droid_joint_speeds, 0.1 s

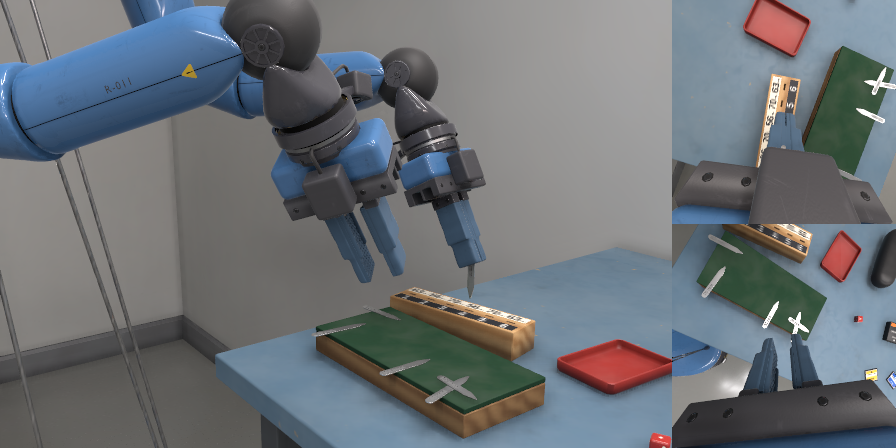R joints 13 -9 117 19 -88 93, 449 -225 1007, 38 25 -89, 91 -28 31, 20. L joints -23 15 79 11 -69 -22, 564 -31 954, 32 -33 -89, -68 -73 3, 0. Torso joints 845. Camera 419 -850 1197, -1 97 -24, 100 1 -1

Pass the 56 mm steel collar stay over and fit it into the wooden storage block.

[0.00, 0.00, -0.01, 0.00, 0.00, 0.00, 0.79, -0.02, 0.01, -0.05, -0.09, 0.04, -0.08, 1.00, 0.000]
